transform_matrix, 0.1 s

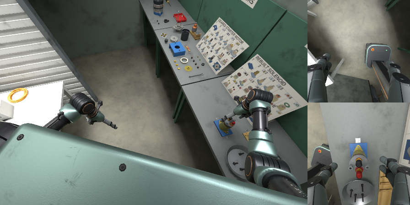R 537 -371 940, 1 0 -100, 50 -87 1, 101, tips 0 -61 146, 12 58 147, -12 58 147. L 293 359 980, 0 0 -100, 0 -100 0, 126, tips 0 75 145, 12 -74 147, -12 -74 147. Base. Camera 118 17 1660, 49 12 -86, 25 -97 0
right matrix: 0.867 0.498 0.010 0.537 0.498 -0.867 0.000 -0.371 0.009 0.005 -1.000 0.940; gripper: 0.101; thumb: 0.000 -0.061 0.146; index: 0.012 0.058 0.147; middle: -0.012 0.058 0.147
left matrix: 1.000 0.002 0.001 0.293 0.002 -1.000 0.001 0.359 0.001 -0.001 -1.000 0.980; gripper: 0.126; thumb: 0.000 0.075 0.145; index: 0.012 -0.074 0.147; middle: -0.012 -0.074 0.147
base: 0.000 0.000 0.000

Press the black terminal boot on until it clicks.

right matrix: 0.867 0.498 0.007 0.537 0.498 -0.867 0.001 -0.371 0.007 0.003 -1.000 0.960; gripper: 0.087; thumb: 0.000 -0.056 0.146; index: 0.012 0.047 0.147; middle: -0.012 0.047 0.147
left matrix: 1.000 0.002 0.002 0.293 0.002 -1.000 0.001 0.359 0.002 -0.001 -1.000 0.980
